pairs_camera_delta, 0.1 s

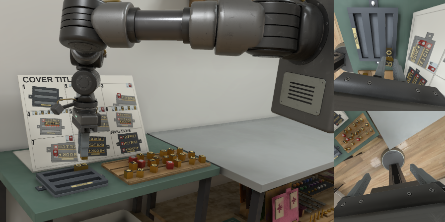R 341 -205 1008, -10 97 21, 92 1 39, 110. L -247 118 1036, -10 97 21, -45 -23 86, 20. Camera 430, 10 -97 -21

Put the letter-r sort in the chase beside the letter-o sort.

R: position x=+0 y=+0 z=+1 | L: position x=-24 y=+8 z=-18 rotation rx=+0.9 ry=-10.2 rz=-2.0 grip=-20
